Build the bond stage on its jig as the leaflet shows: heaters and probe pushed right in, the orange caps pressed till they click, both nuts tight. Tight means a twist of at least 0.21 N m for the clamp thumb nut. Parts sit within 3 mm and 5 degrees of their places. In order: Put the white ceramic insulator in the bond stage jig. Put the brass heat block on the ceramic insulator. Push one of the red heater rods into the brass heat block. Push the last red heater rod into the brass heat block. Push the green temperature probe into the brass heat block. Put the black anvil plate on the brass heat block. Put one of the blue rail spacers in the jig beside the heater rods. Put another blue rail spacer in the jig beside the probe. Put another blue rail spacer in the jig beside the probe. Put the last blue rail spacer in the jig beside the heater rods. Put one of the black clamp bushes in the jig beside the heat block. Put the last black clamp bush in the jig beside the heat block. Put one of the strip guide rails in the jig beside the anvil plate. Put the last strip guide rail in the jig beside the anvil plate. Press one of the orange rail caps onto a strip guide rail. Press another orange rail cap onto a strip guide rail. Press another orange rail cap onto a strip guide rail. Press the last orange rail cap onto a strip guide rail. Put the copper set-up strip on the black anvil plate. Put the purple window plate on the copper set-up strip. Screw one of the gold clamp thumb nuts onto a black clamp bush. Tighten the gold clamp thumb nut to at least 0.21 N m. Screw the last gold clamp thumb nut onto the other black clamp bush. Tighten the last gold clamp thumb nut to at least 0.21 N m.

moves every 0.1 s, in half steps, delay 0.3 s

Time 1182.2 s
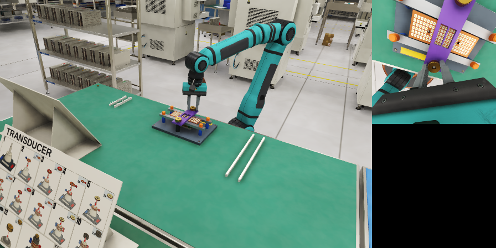C530 R518647539500600500400500495029

R501498503498520499500
R501498503500522500500
R501498503500518500500
hold
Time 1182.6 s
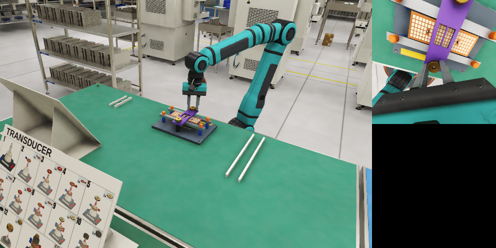C530 R518647539500600500400500501029

hold
hold
R502498501
hold
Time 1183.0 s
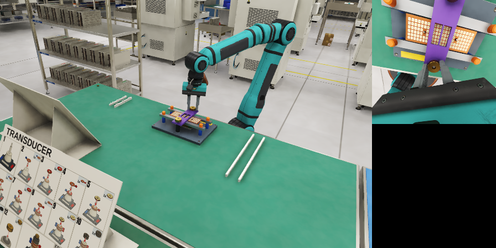C530 R518647539500600500400500508029

hold
R502498501500508500500
R502498501500514500500
R502498501500520500500
R501498503500524500500
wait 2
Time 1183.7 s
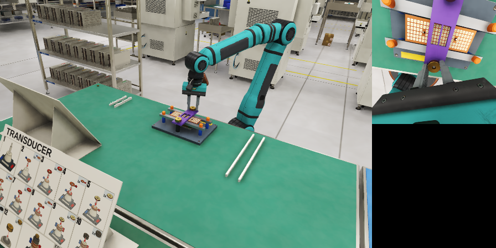C530 R518647539500600500401500512029

hold
hold
hold
R503498504500502500531
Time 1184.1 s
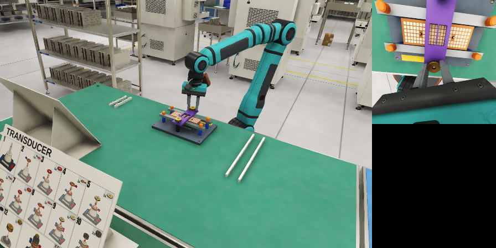C530 R518647539500600500402500520029

hold
hold
hold
R500496500
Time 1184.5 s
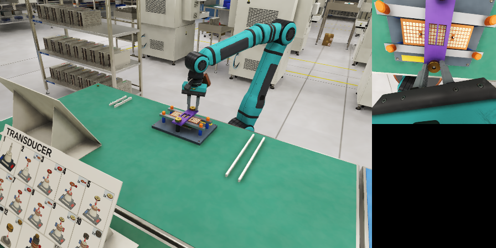C530 R518647539500600500402500520049

R500482500
R500460500500498500500
R501424503500484500500
R502390505500464500500
R503368508500436500500
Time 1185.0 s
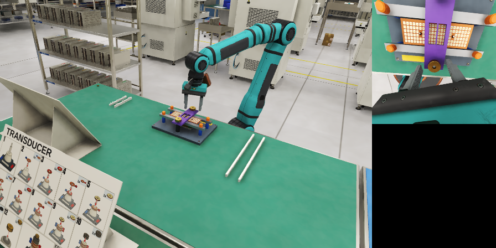C530 R519646539500600500402500521060

R505362512500414500500
R511370519500404500500
R517386529500406500500
R525418544500420500500
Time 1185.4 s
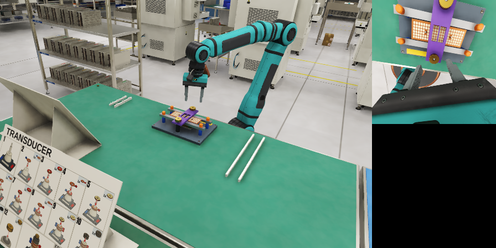C530 R519630539500600500400500501060

R531452554500436500500
R531482554500456500500
R527502545500472500500
R516510530500484500500
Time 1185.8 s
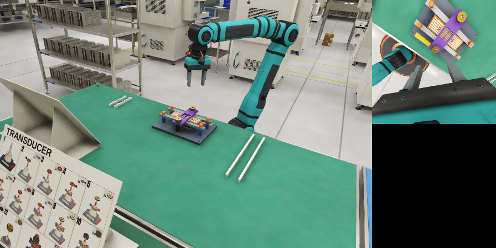C530 R521614543500600500410500456060

R509510518
R503506508
hold
hold
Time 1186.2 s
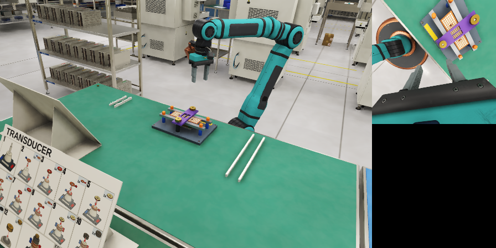C530 R525614550500600500419500442060

hold
hold
hold
hold
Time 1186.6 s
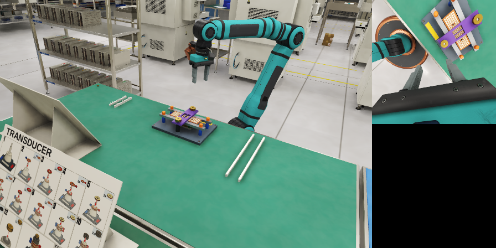C530 R525614550500600500419500441060

R499500502
hold
hold
hold
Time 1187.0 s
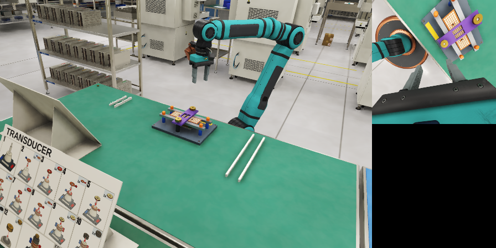C530 R525614550500600500419500441060

hold
hold
hold
hold
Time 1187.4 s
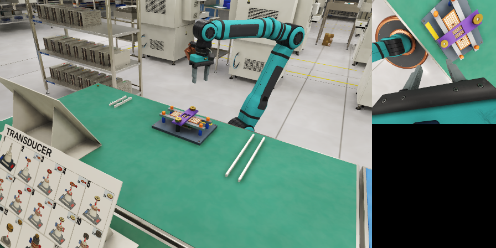C530 R525615550500600500419500441060

done
